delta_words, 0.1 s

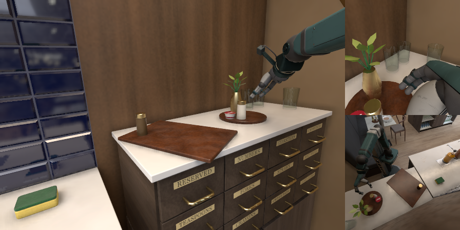R 322 111 717, -47 77 44, 68 0 73, 62, tips 15 8 124, 21 85 125, 4 85 125. Camera 228, -1 24 97, 100 5 0

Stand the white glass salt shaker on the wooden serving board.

R left 14 down 21 away 11 ccw 1 open 1t500500500i500501500m500500500
